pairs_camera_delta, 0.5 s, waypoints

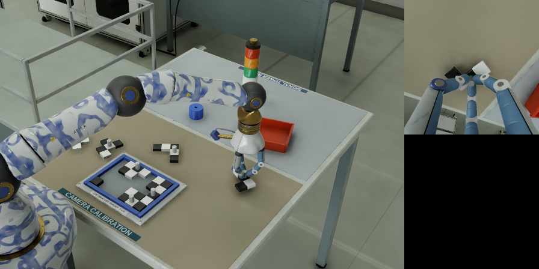R 122 105 1446, -2 81 59, 65 -44 62, 7, tips 0 -13 146, 9 6 146, -9 6 146. Base. Camera 985, 2 -80 -60

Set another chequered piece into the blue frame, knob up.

position x=-69 y=-29 z=-34 rotation rx=-0.1 ry=+11.2 rz=+8.1 grip=+3 thumb thumb_x=+0 thumb_y=+21 thumb_z=-13 index index_x=-25 index_y=-16 index_z=-20 middle middle_x=+24 middle_y=-14 middle_z=-19 | base forward=+0 left=+0 turn_left=+0.0
